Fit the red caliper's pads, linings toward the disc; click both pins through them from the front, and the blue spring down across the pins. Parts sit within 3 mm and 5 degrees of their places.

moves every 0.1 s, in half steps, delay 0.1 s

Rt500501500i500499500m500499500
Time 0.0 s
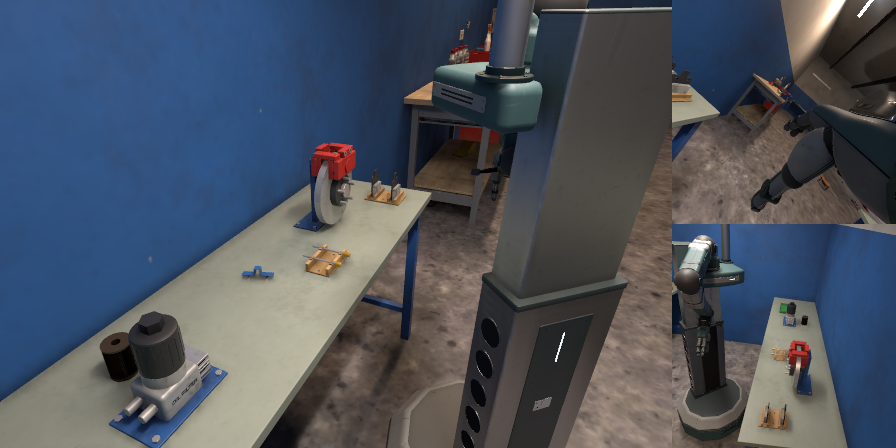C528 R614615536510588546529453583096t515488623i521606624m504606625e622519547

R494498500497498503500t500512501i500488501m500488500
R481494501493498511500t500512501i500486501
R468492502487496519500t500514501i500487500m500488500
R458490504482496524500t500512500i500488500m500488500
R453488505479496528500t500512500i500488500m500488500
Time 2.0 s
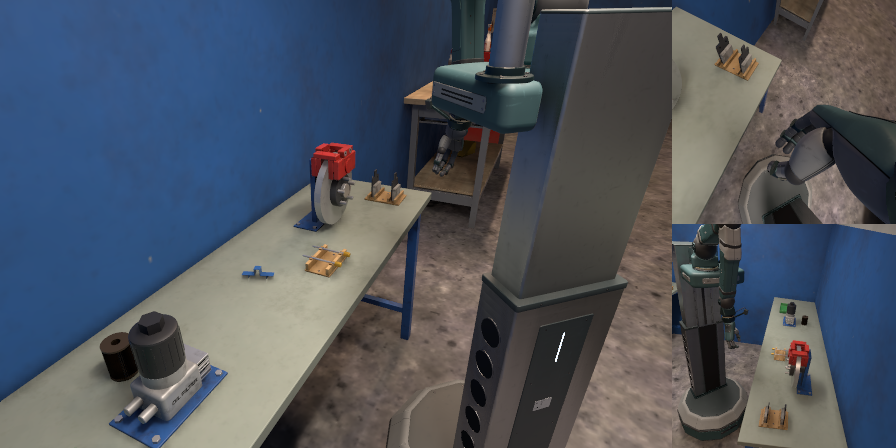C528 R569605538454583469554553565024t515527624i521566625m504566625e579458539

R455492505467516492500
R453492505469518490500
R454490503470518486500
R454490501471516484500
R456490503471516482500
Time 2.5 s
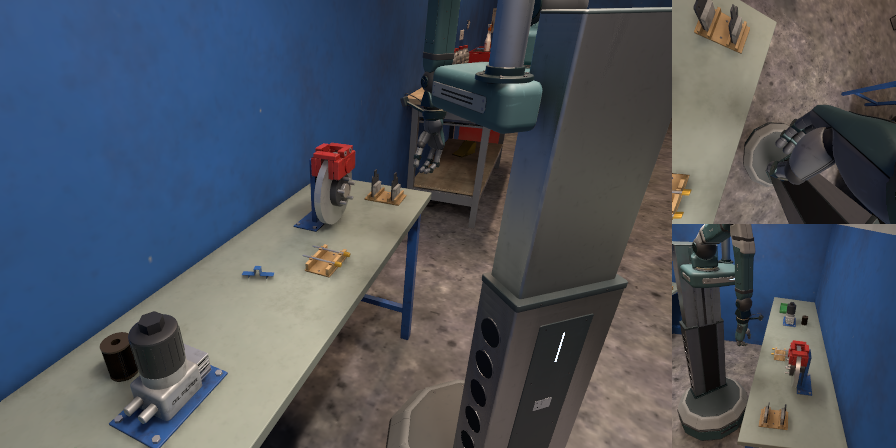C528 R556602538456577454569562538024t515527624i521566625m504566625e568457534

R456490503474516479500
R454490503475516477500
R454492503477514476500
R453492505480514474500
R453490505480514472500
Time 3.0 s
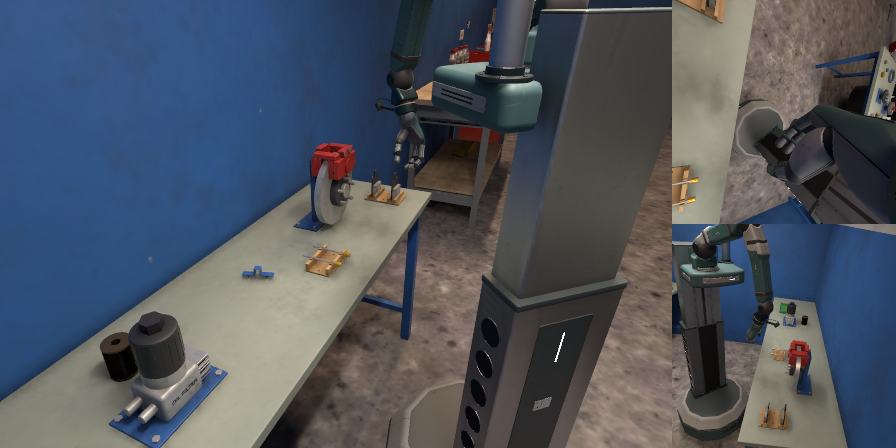C528 R544600539465574443585550514024t515527624i521566625m504566625e557463532

R451490504483512471500
R451490504485512469500
R450490504485512467500
R448488503488510466500
R448490503490508467500
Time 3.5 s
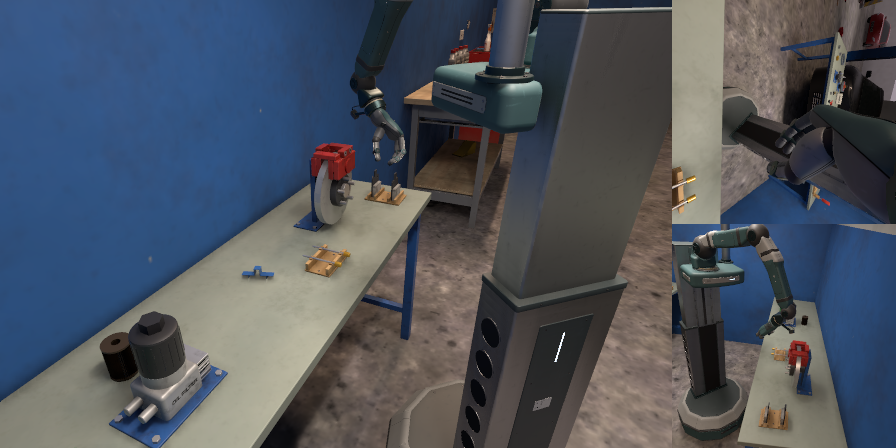C528 R530597539481574436597523498024t515527624i521566625m504566625e546477530

R448490503492506467500
R454492503494504474500
R466494504497502481500
R481496503497502487500
hold
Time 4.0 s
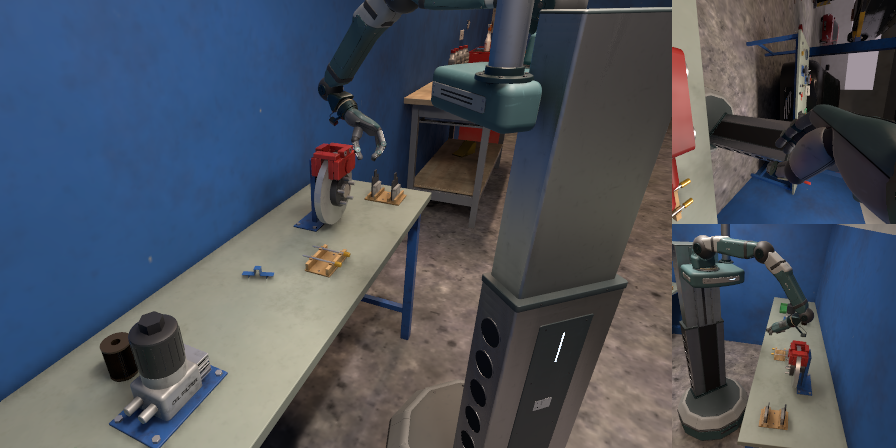C528 R519595539496574433600500494024t515527624i521566625m504566625e539493527

hold
hold
hold
B501500499
B508500492
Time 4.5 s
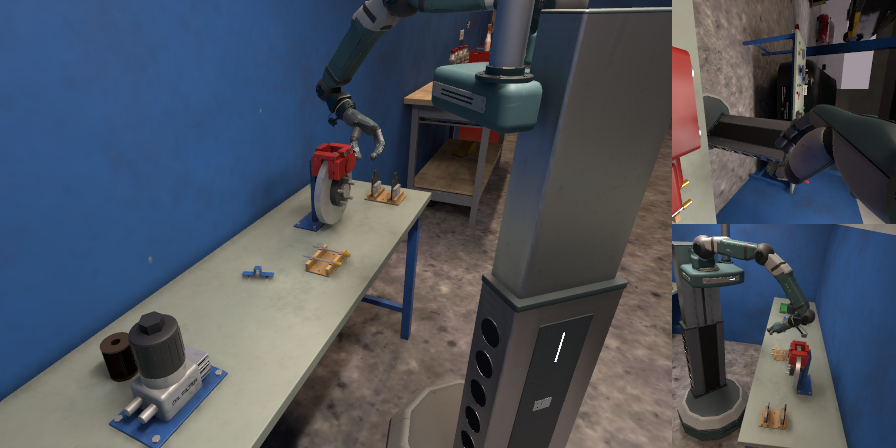C528 R519595540496574433600500494024t515527624i521566625m504566625e539493527

B520500481
B534499468
B545498456
R502502507 B554497448
B560497444
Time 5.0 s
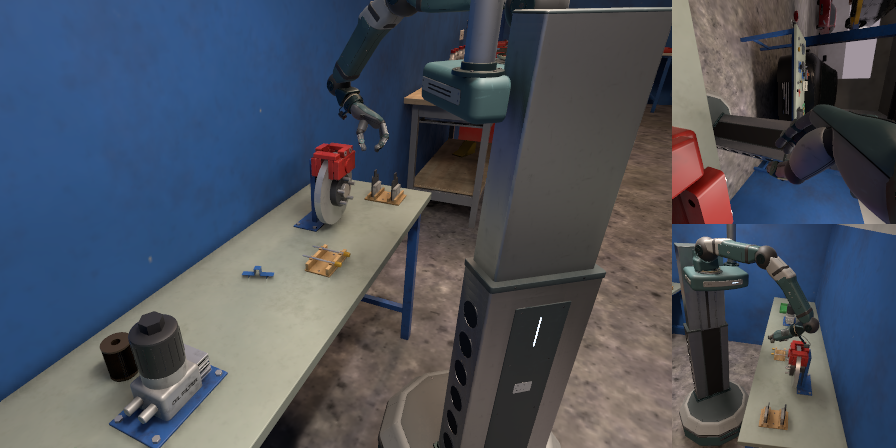C528 R527595569487574434598500481024t515527624i521566625m504566625e545493554

R503498503 B562497443
B561497443
B558497445
B551498452
B541498462
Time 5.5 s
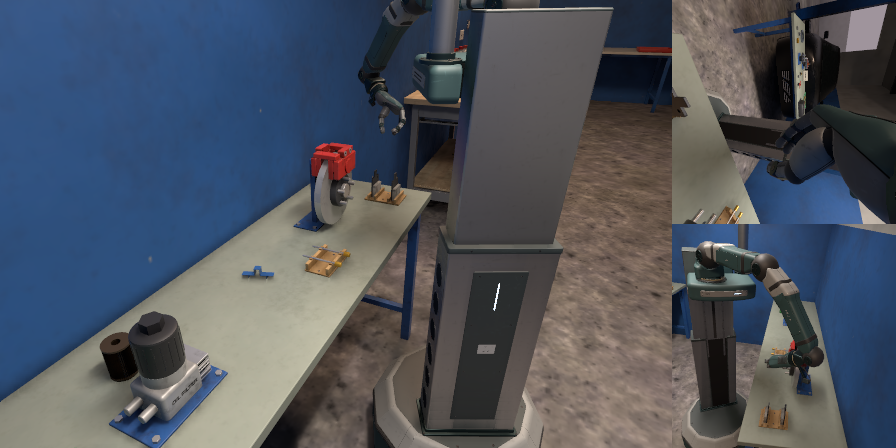C528 R548595614474574438592500461024t515527624i521566625m504566625e562493595

R500498494 B528499473
R498498493 B515499486
R496498493
hold
hold
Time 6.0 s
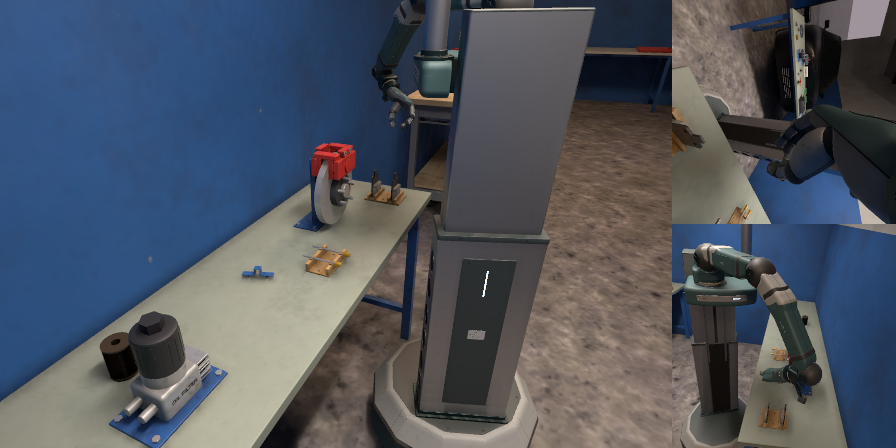C528 R554595624471574439590500456024t515527624i521566625m504566625e567493605

hold
hold
R500504500
R500512498e500514500
R500526500e500526500
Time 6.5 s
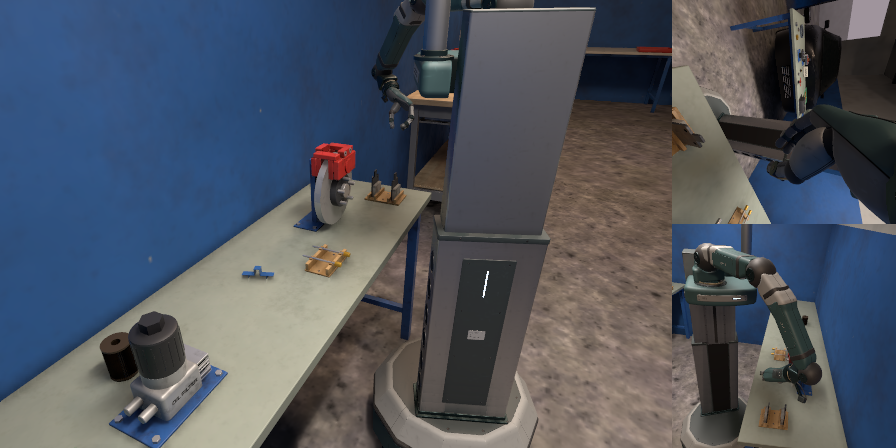C528 R554596624471574439590500456024t515527624i521566625m504566625e567495605

R500540500e500540500
R500550500e500550500
R500552500e500552500
R500548500e500548500
R500546500e500544500
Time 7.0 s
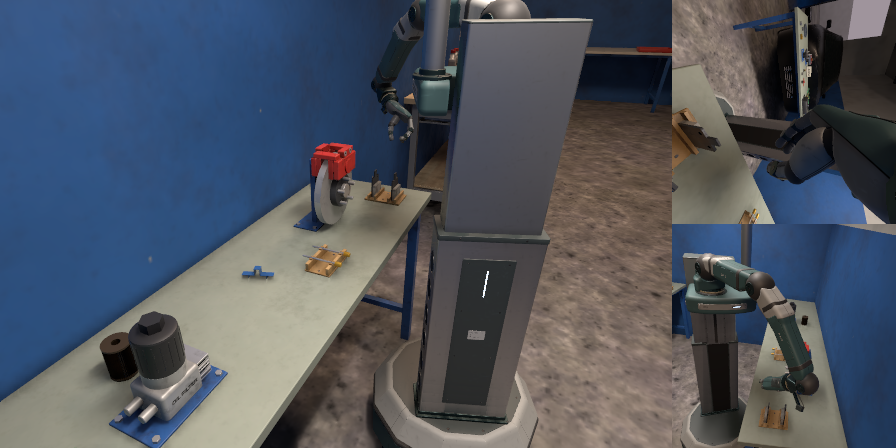C528 R554609624471574439590500456024t515527624i521566625m504566625e567507605

R500536500e500536500
R500530500e500530500
R500530500e500530500
R500528500e500528498
R500530500e500530500
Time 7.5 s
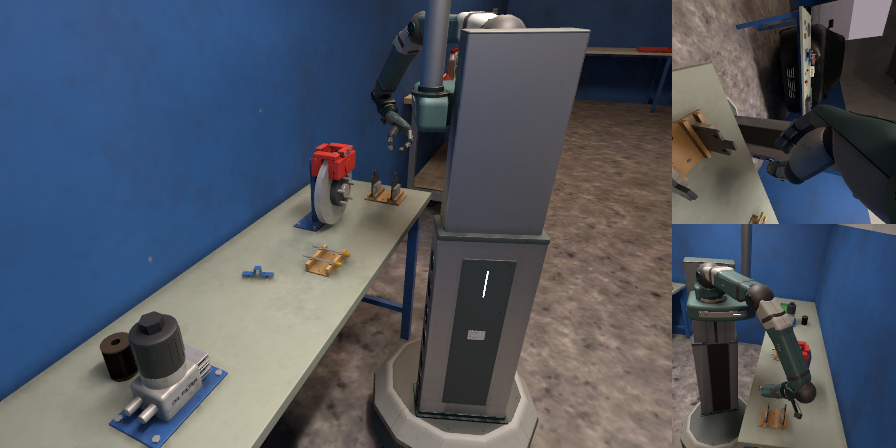C528 R554618624471574439590500456024t515527624i521566625m504566625e567517605

R500532500e502532499
R500534500e500536500
R500532500e502532499
R500522500e500522498
hold
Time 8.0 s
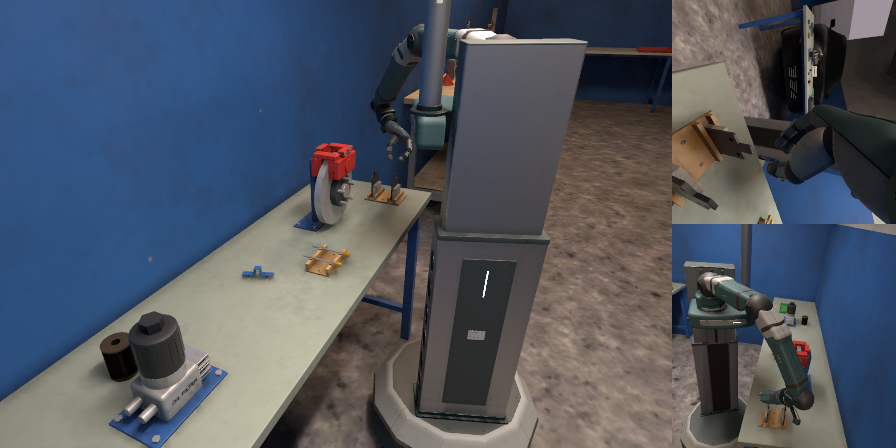C528 R554626624471574439590500456024t515527624i521566625m504566625e567525605

hold
hold
hold
hold
R502514500
R503526503
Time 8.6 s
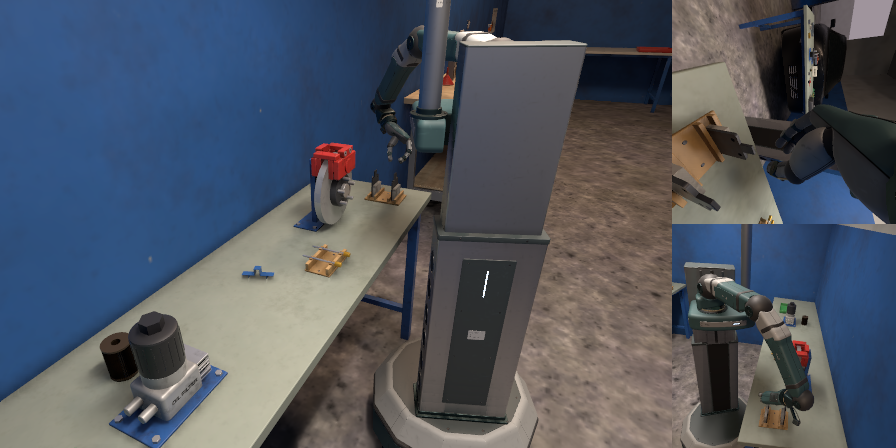C528 R554626624471574439590500456024t515527624i521566625m504566625e567526605

R503530505498500501500
R503526505
R501516502
hold
hold
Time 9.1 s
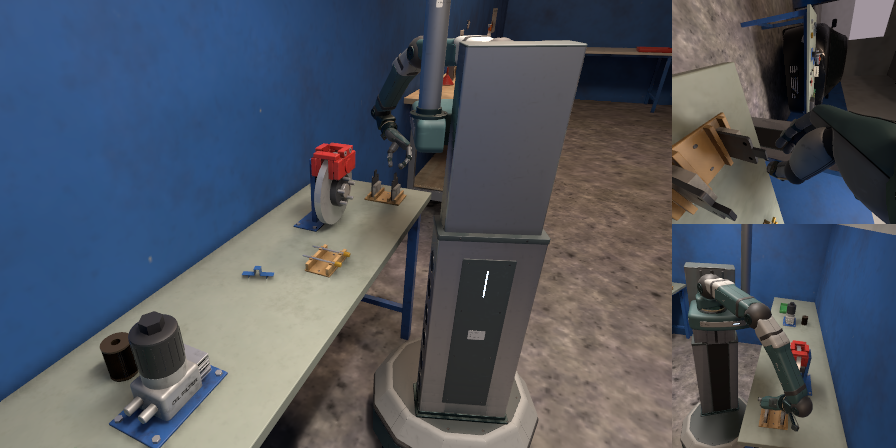C528 R554633625470573438590500456024t515527624i521566625m504566625e568532605

R500500500
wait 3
R500516492502500499500
R498532483507500498500
R498538485
R499534496502500499500t500506500i500496500m500496500
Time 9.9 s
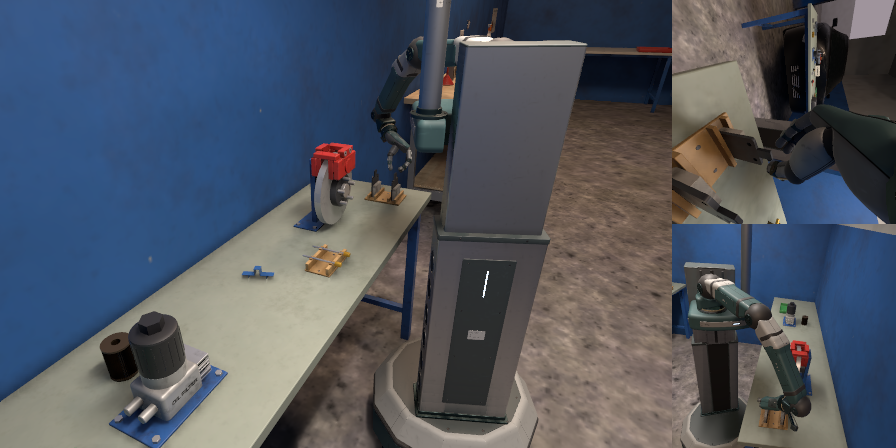C528 R554637623471575441590500456024t515527624i521566625m504566625e567534605

R500524500
R502512500t500505500i500496500m500495500
Rt500505500i500496500m500495500
Rt500505500i500496500m500495500
Rt500505500i500496500m500495500
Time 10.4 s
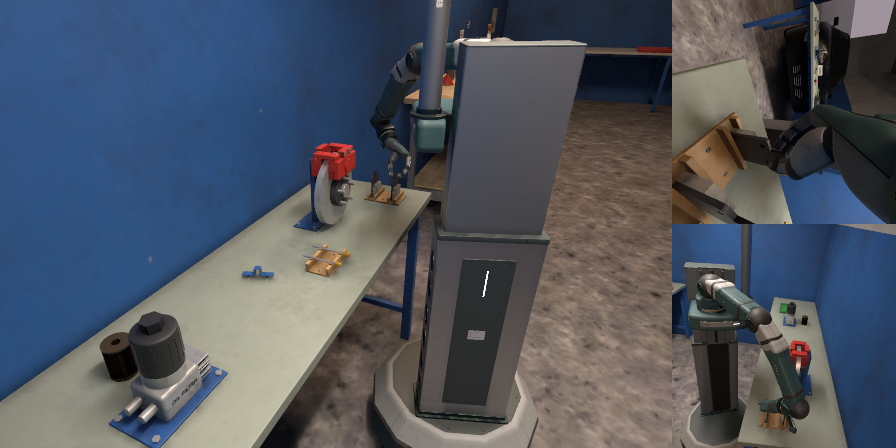C528 R554641622471575441590500456010t515534625i521560625m504560625e567537604

Rt500505500i500496500m500495500
Rt500505500i500496500m500495500
Rt500500499i500495500m500500499
Rt500500499m500501499
Rt502520493i499490496m500494497
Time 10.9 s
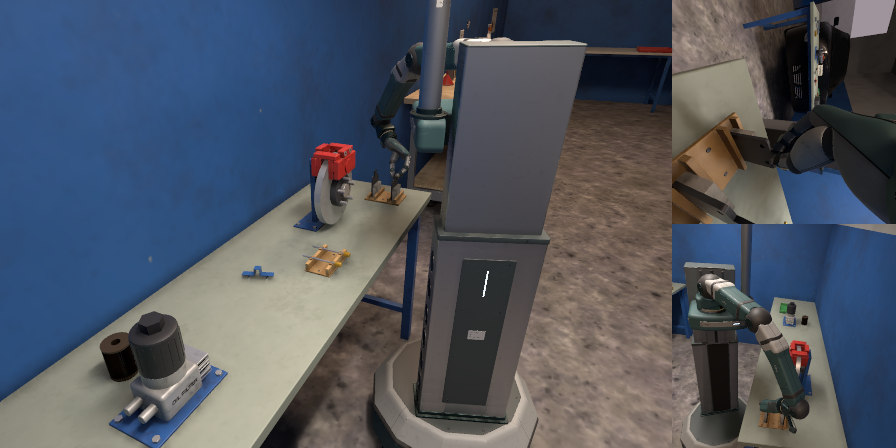C528 R554641622471575441590500456003t515538625i521555626m504556625e567537605

Rt504537482i498480489m501487494
Rt507546471i498472483m501484492
hold
R500500500m500483491
R500496500t507543472i498472483
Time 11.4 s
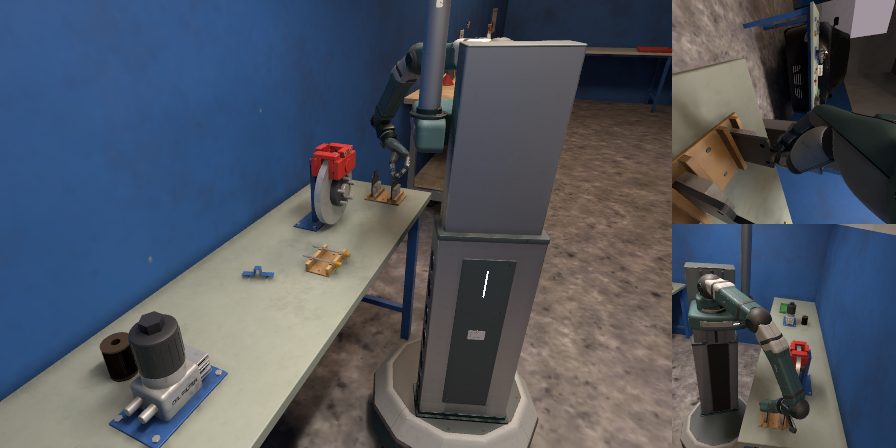C528 R554641622471575441590500456000t515541624i521554625m504555625e567537604

R500478500
R500456500501498502500
R500448500503492513500
R499450498504484524500
R497452497507480529500
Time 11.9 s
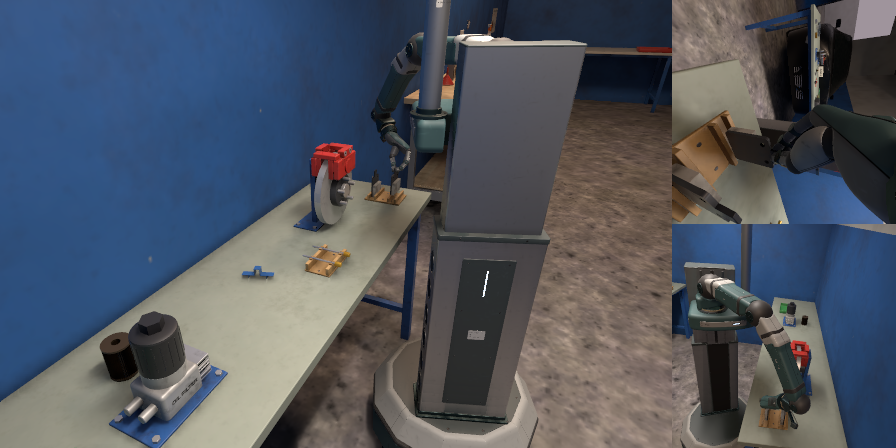C528 R554633622468574441591507460000t516541624i521554625m506554625e567524604

R493454496509478529500
R491458496508476527500
R489460495508476527500
R489462495508474527500
R489464495508474525500
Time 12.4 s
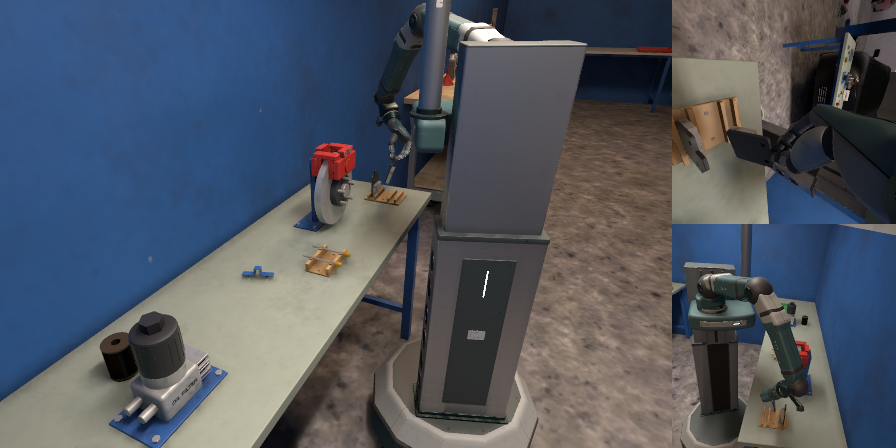C528 R551621621462570439592534482000t516541624i521555625m506554625e568505600

R486466497508474525500
R486466499509472523500
R486468499509472523500
R486468499509470523500
R484470498511470521500
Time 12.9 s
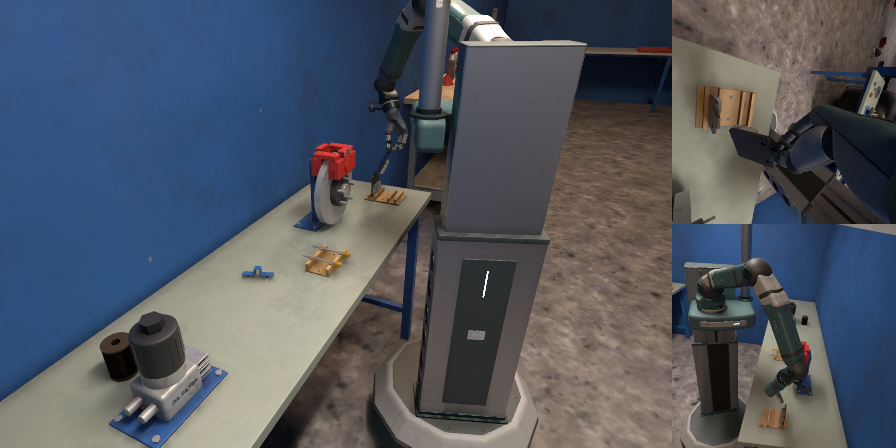C528 R547613620464567435584554509000t517541624i521555625m506554625e568492595

R484470498511470521500
R486472499510470519500
R485472500510470519500
R483472502510468519500
R484474500510468517500
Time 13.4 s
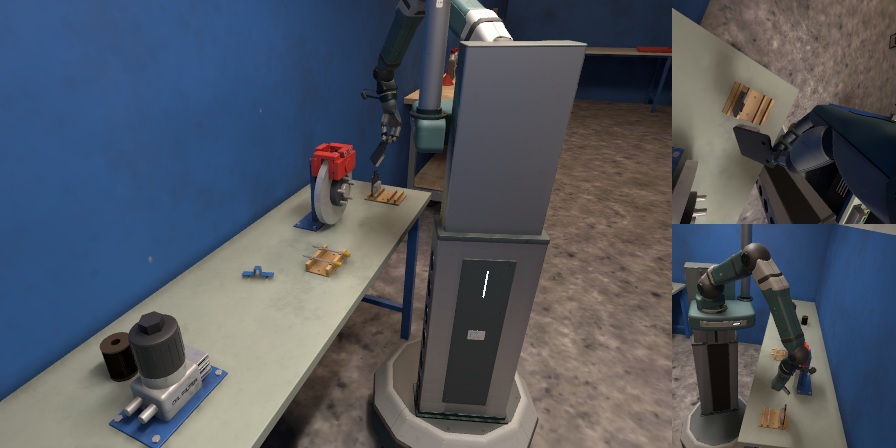C528 R542605619471567432566566537000t517541624i521555625m506553624e568483588

R482476499510468517500
R481476501511468515500t504543473i498471483
R483474502511468515500
R483476502511468515500
R481476501513468514500
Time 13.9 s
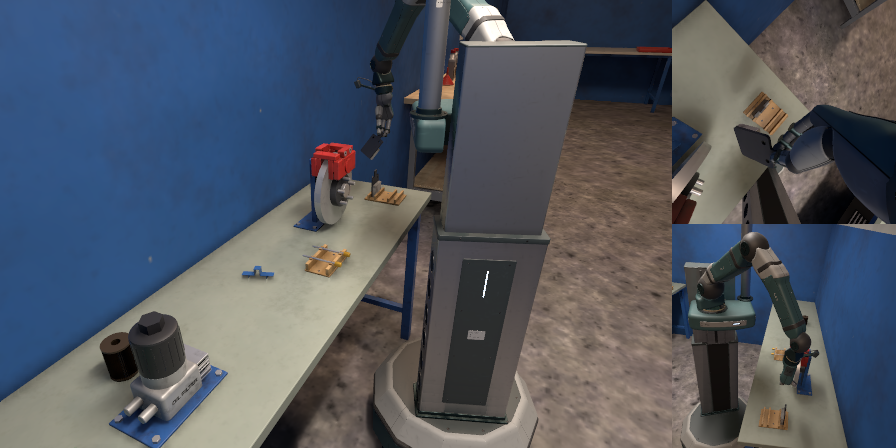C528 R537599619483571431540569560000t518541624i521555625m506553624e567476583

R479478501513468514500
R479476501513466514500
R481478501512466511500
R479478501512466511500
R479478503514466510500
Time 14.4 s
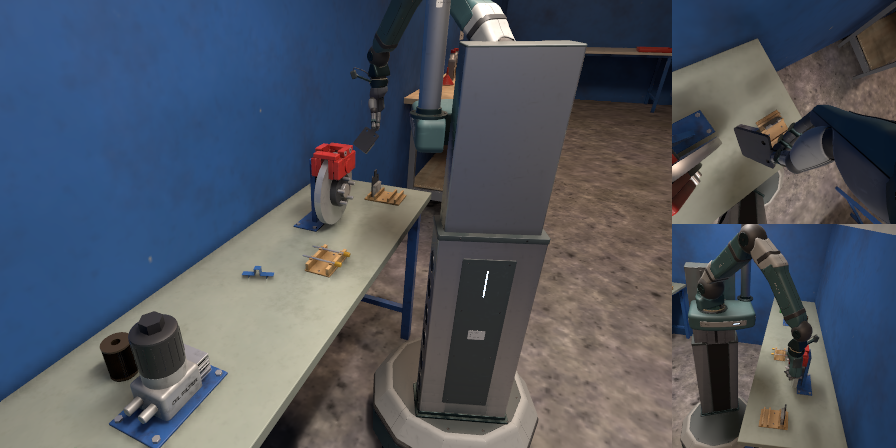C528 R531593619495577437511563577000t518541624i521555625m506553624e567471577

R479480501514468510500
R477478500514468510500
R475480500515466508500t503543473m499485491
R475480500515466508500
R475480500515468508500
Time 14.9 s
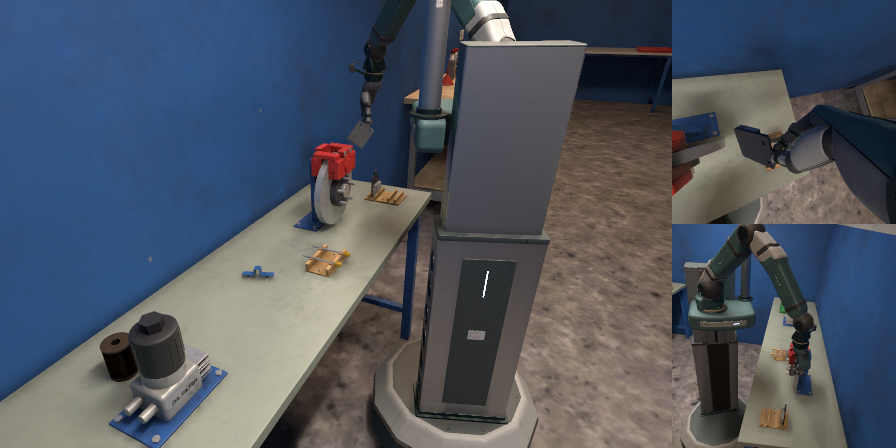C528 R526588620508585448480552583000t517541624i521555625m505552624e567467572

R476480498515468508500
R474480498515466506500t503543473m501486492
R474480498517466506500
R473480499517468506500
R473482499517468504500
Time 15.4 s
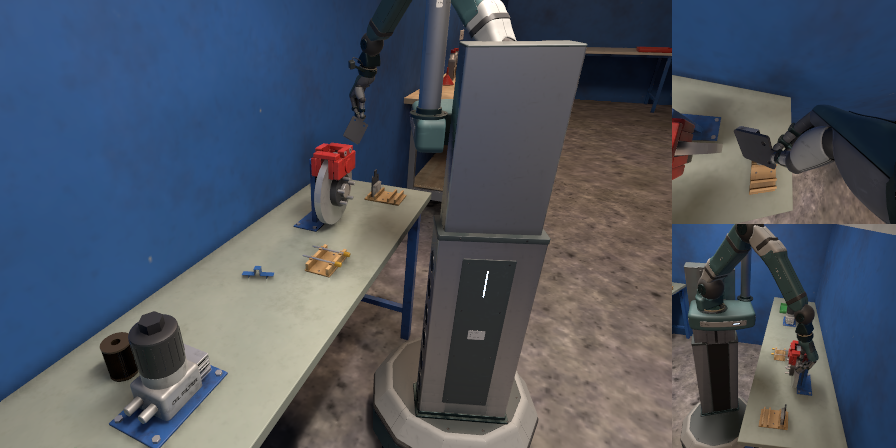C528 R519584621516593466452537579000t517541624i521555625m505552624e568464567

R472482497517468504500
R472482497517468504500
R472482497517468504500
R472482497520468503500
R471482499520468503500
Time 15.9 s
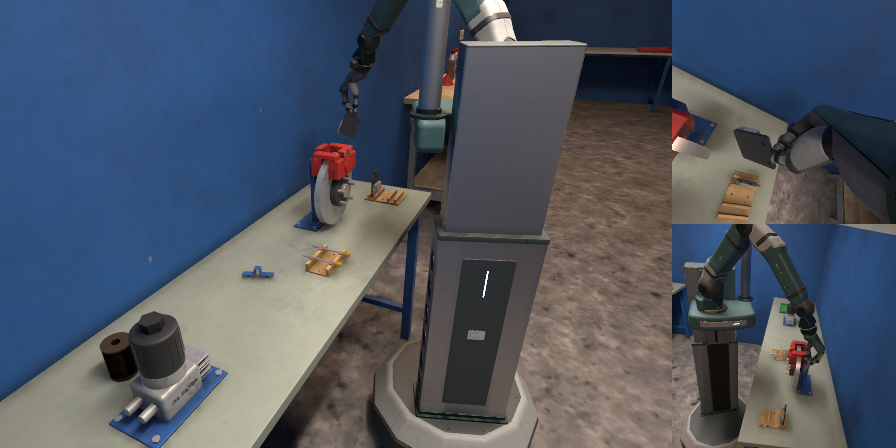C528 R512580622521597489428523566000t517541624i521555625m505553624e567461563

R471482499520470503500
R471482499520470503500
R469482498522470501500
R469482498522470501500t502542473
R469482498522470501500
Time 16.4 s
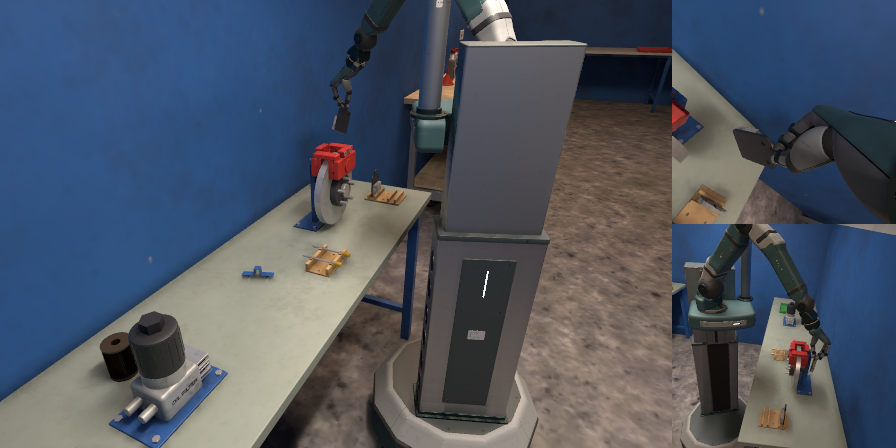C528 R505575624519597515412510546000t517541624i521555625m505553624e567460559

R469482498523470500500
R469482500525472500500
R467482500525472500500
R467484500525472500500
R467484502525474500500
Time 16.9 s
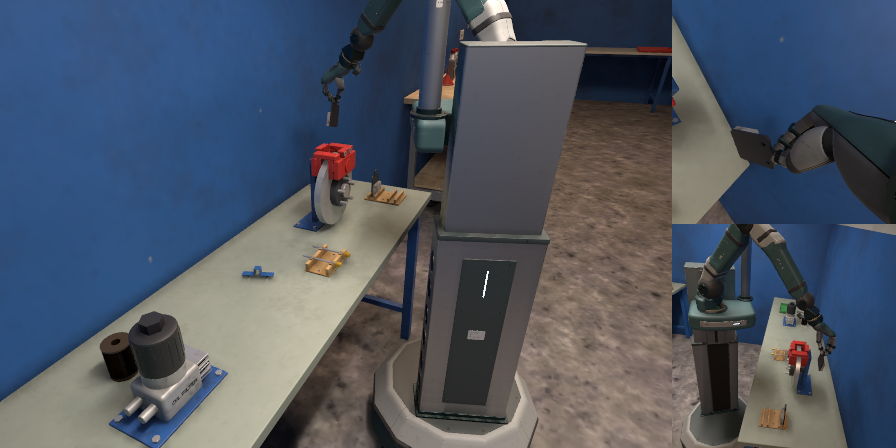C528 R496570625512590541402503521000t516541624i521555625m505553625e566460557

R467484502525476500500
R473486501520482501500
R482490499514488501500
R490494499506492500500t502542474m500484490
hold
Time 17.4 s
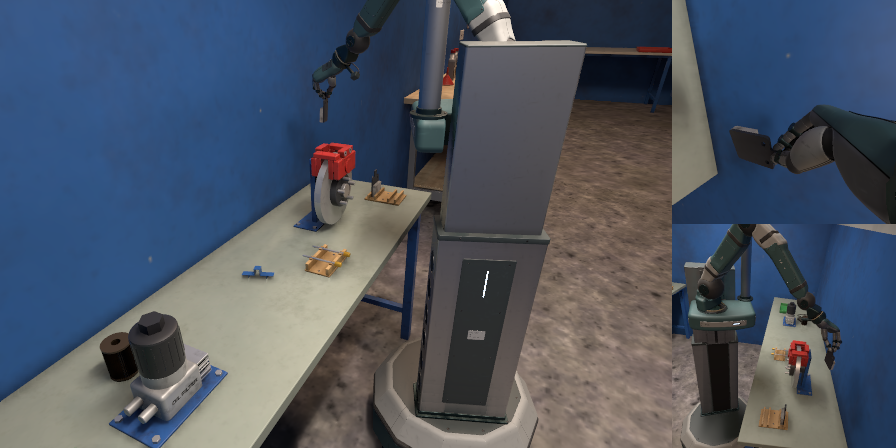C528 R489567627504581558400501505000t516541624i521555625m505553625e564460557

hold
hold
B498500499
B491500496
R502496499 B481500489
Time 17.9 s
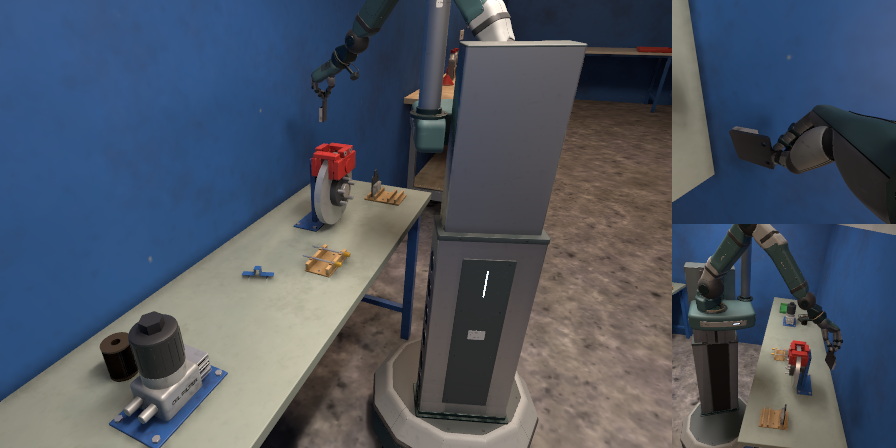C528 R488567626504581558400502504000t516541624i521555625m504553625e563460555

R501496494502500500500 B472501478
B463502468
R504498501 B455502464
B448503462
B442504458
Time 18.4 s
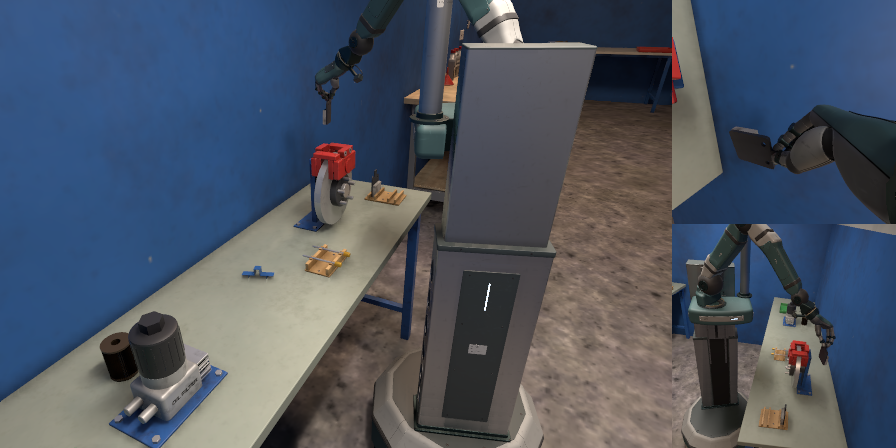C528 R494567615507581558401502510000t516541624i521555625m504553625e564460537

B437504457
B434504458
B432505458
B430505458
B431504461
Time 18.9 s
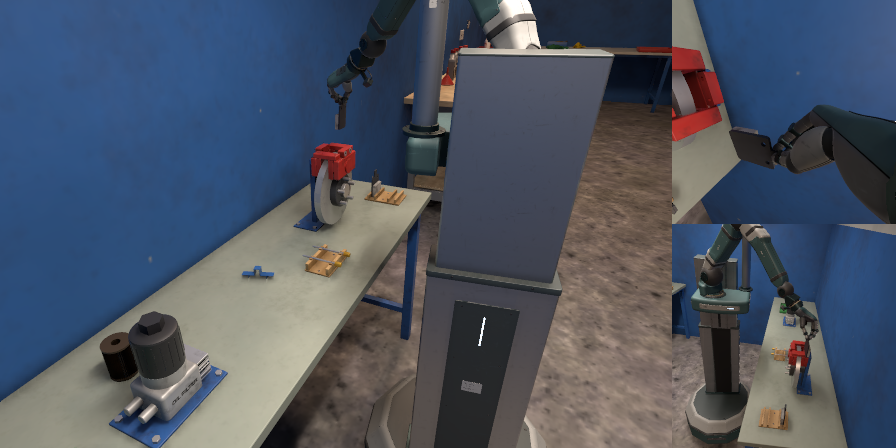C528 R506567595517581556404502526000t516541624i521555625m504553625e563460506

B434504464
B438504465
B442503469
B448503474
B455503477
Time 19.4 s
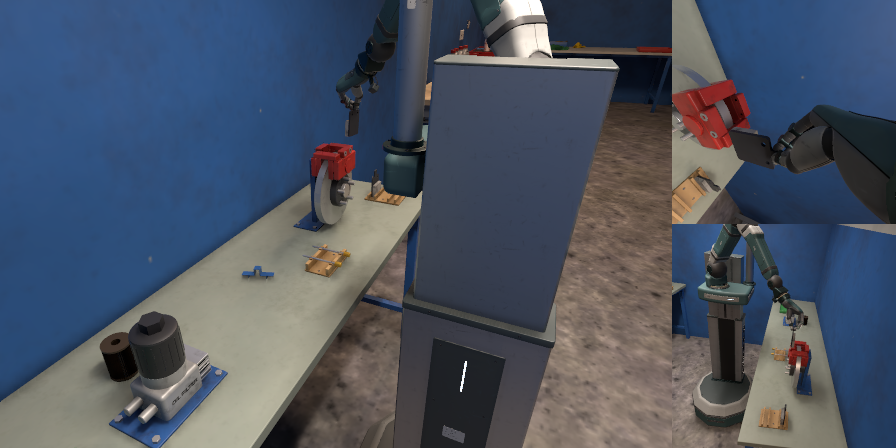C528 R512567573524581554408502539000t516541624i521555625m504553625e557460479

B463502481
R500498502 B472502488
B482502493
Rt502541475 B491502498
hold
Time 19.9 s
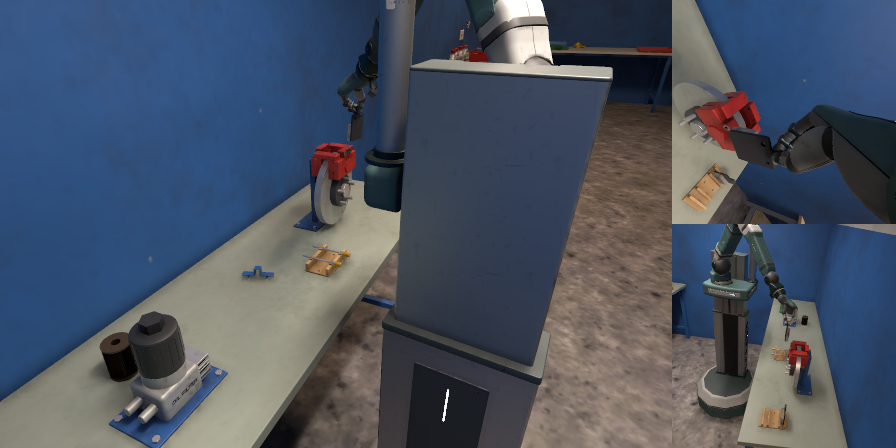C528 R513567562527581552411502545000t515541624i521555625m504553625e553460467

hold
hold
hold
R500498498
hold
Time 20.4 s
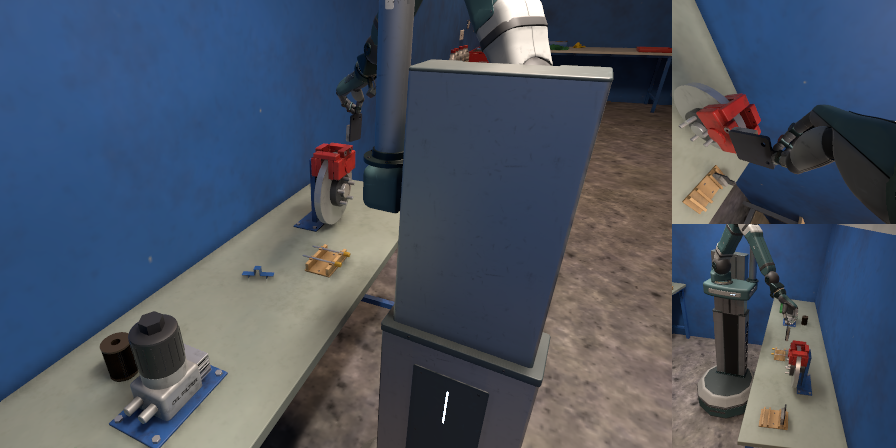C528 R513567562527581552410502545000t515541624i521555625m504553625e553460467

hold
hold
hold
R479498509500496500500 B500500500
R458498520499492498500
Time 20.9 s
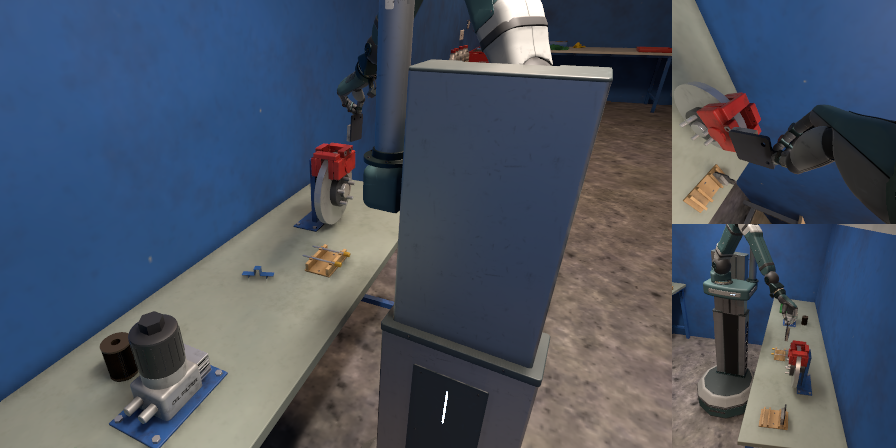C528 R512567563527581552410502544000t515541624i521555625m504554625e552461468

R439504530497490495500
R432512532497488495500
R451524521
R480532507500496500500
R494522499
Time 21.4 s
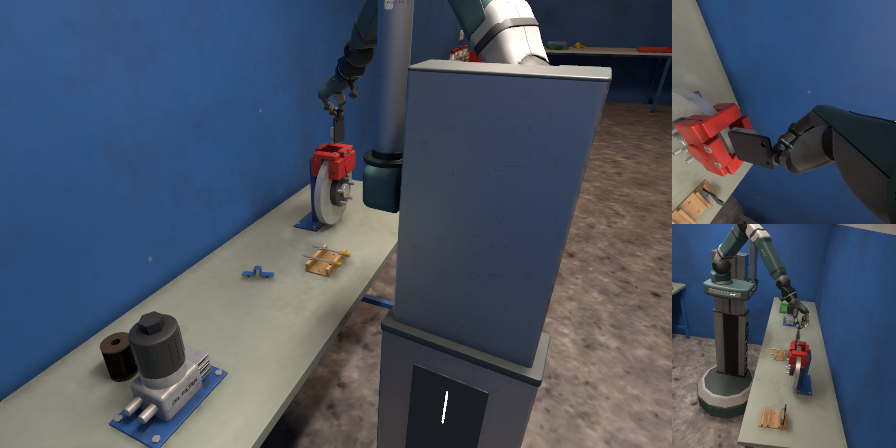C528 R499572570526581553407506537000t515541624i521555625m504554625e545468475

hold
Rt502541475m501482489
hold
hold
hold
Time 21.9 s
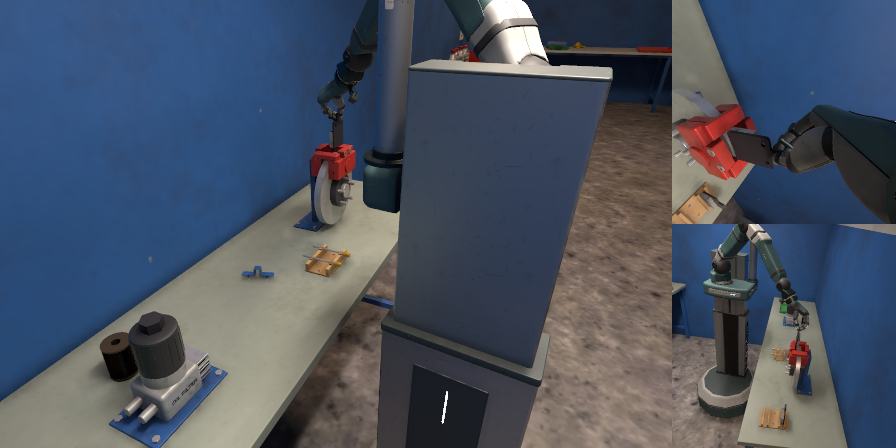C528 R499573569526581553407505537000t515541624i521555625m505554625e545469476

hold
R505500503503504505500
R510502509504506507500
R509506506503504505500
R504510501
R500514498
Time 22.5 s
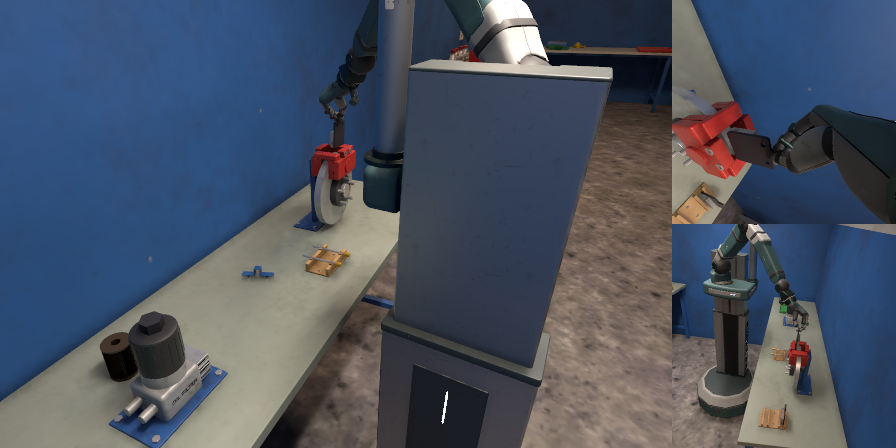C528 R500574571525581554408501540000t515541624i521555625m505554625e545469477

R500512500
R500508500
R501504502
R505502505500502500500
R506500510m500481488
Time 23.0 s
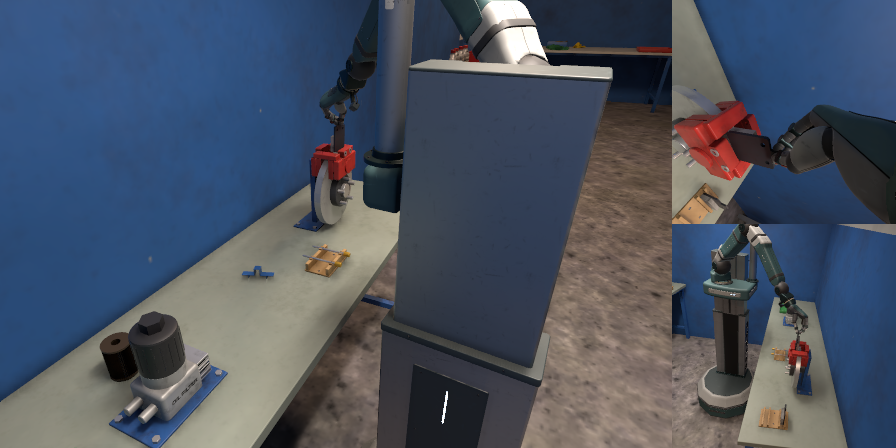C528 R500577571525581554408501540000t515541624i521555625m505554625e545471478

R504502507
R504504499502500500500
R504508493506496500500
R503512488509494498500
R501514490507494498500
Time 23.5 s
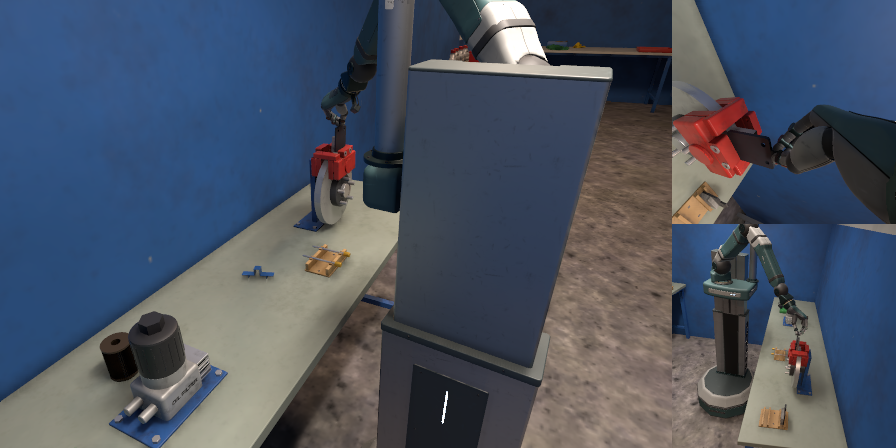C528 R501579572525579556408501539000t515541624i521555625m504554625e544472479

R500514494505496497500
R501508496500496494500
R500504498496496493500
R500502498497496495500
R500506498
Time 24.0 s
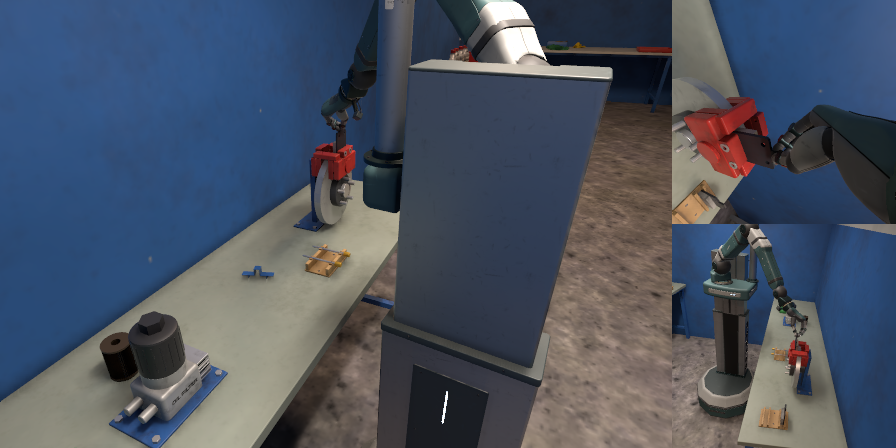C528 R501582571526577558407505535000t515541624i521555625m504554625e544473480

R500508498500498498500
R501510496
hold
hold
hold
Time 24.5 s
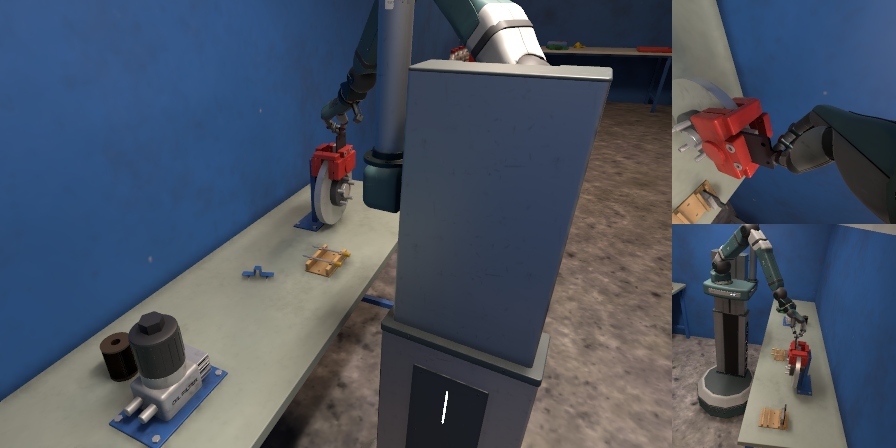C528 R501584570526577558406506534000t515541624i521555625m504553624e543474480

Rt502540476
hold
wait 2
R502510499502500500500
R500526498
R500536498
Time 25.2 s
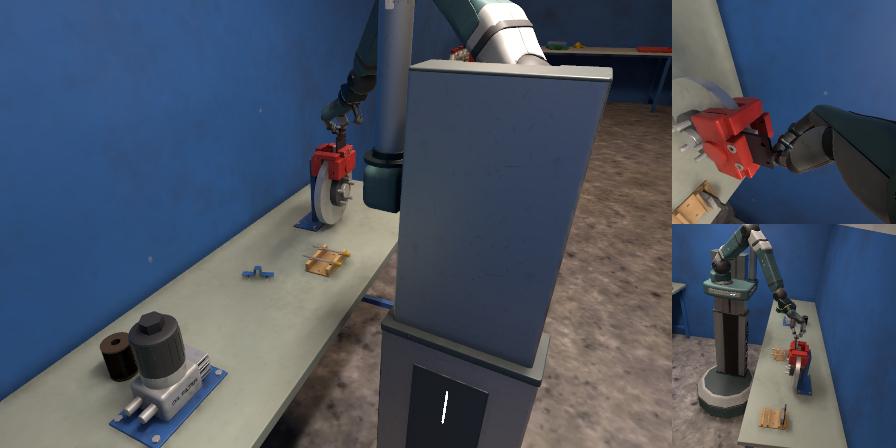C528 R501586570526577559406505534000t515541624i521555625m504553624e543475482

R501536496502500500500
R501532496
R501528496
R500516498
hold
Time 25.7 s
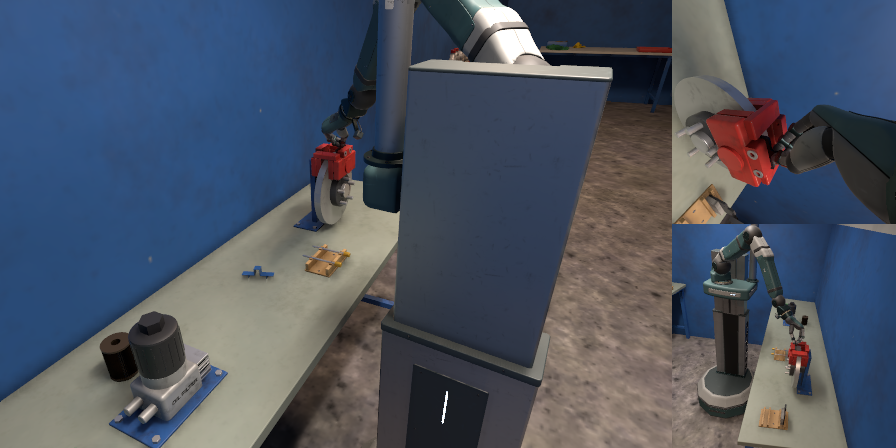C528 R501595570525576560406504534000t515541624i521555625m504553624e541480485

hold
Rt501532484i498477488m501486491
Rt500511496i500492497m500495498
Rt500499500i500501500m500501500
Rt500497500i499503500m500503500
R500500498t499496500i499505500m500505500
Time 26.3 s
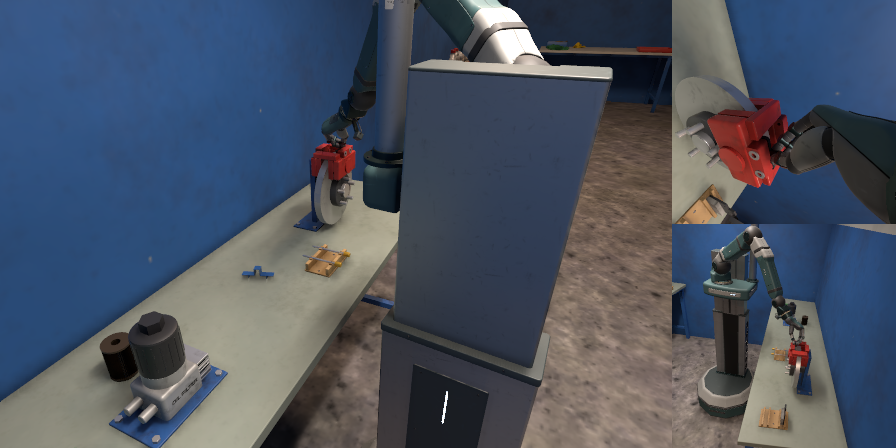C528 R501595570525576560406504534002t516539625i521557626m504555625e541480485

Rt499488499i500510499m500511500
Rt500490500i500509500m500509501
Rt500494500i500504500m500504500
R500496500t500499500i500499500
R500482500i500498500m500499500
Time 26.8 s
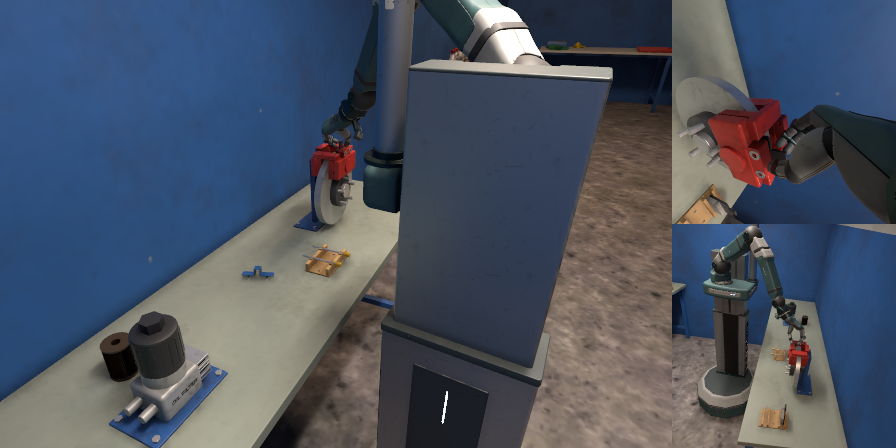C528 R501595570525576560406504534022t515529624i521566625m504565625e541480485

R500464500t500499500i500501500m500502500
R501452511501502502500
R504450524503506505500
R505462530503506505500
R503476530501506504500
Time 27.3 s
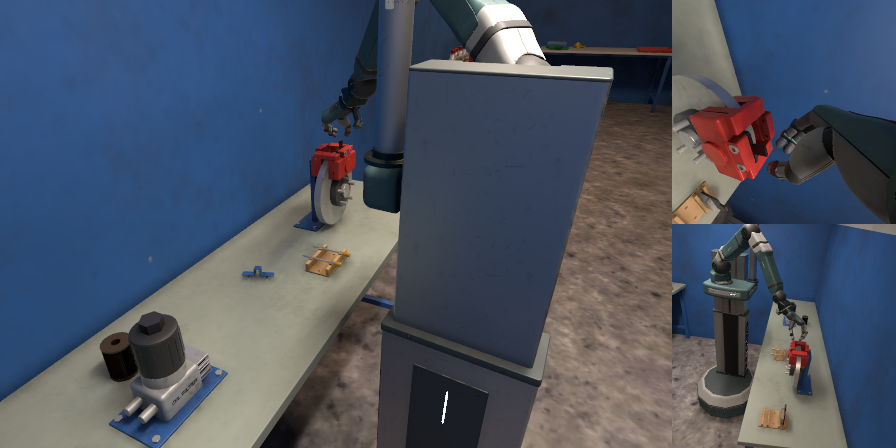C528 R501584573525576560407502536023t515528624i521566625m504566625e543475482

R502488517
R503496505
R502498500
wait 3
R500500500
R498502500
hold
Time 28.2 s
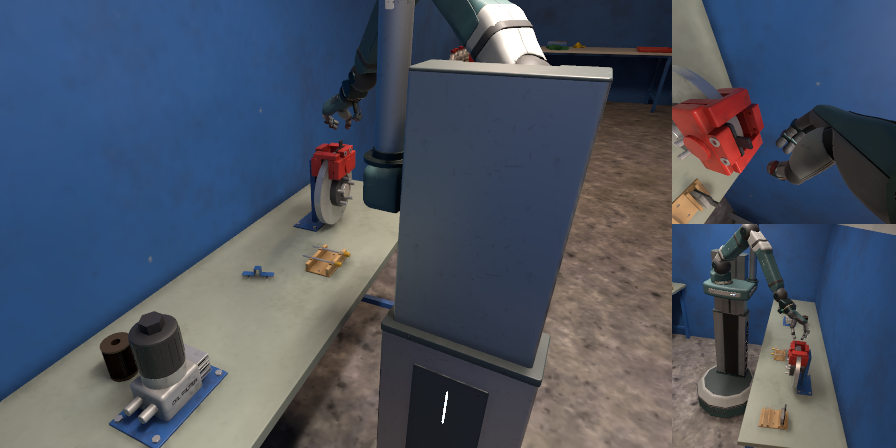C528 R502582576525576560408500538024t515528624i521567625m504567625e544475482

R500500500
hold
hold
B503500500
B513500500
B528500500
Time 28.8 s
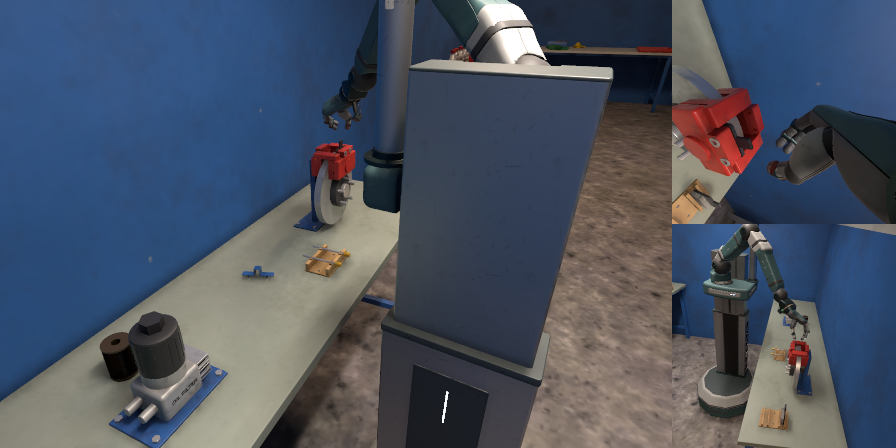C528 R502582576525576560408500538024t515528624i521567625m504567625e545475484

B542500499
B551500498
B557500498
B560500499
B558500499
